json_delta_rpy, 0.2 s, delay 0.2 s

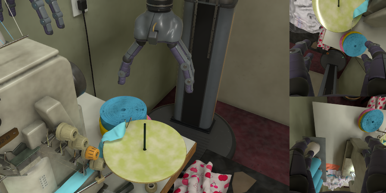R 684 -283 364, 0 0 -100, 0 100 0, 151, tips 22 -87 176, 22 87 176, -22 87 176, -22 -87 176. L 634 73 253, 8 3 -100, 25 -97 -1, 151, tips 22 87 176, 22 -87 176, -22 -87 176, -22 87 176. Camera 1183 315 651, -71 -36 -61, -45 89 1

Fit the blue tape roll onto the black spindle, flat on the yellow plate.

{"right": {"position": {"x": 0.0, "y": 0.1, "z": 0.0}}, "left": {"position": {"x": -5.6, "y": -38.1, "z": -23.4}, "rotation": {"roll": 0.1, "pitch": -0.7, "yaw": 2.8}}}
